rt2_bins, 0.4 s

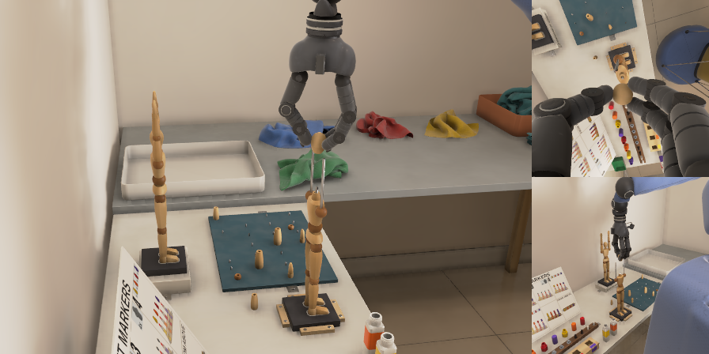R 639 37 370, 1 -1 -100, -99 -11 -1, 17, tips 0 -20 177, 15 19 178, -15 20 179. Camera 471 1027 709, 24 -89 -39, -97 -26 2

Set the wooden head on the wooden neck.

0 126 132 89 128 128 128 251 128 128 128 128 128 128 128 127 127
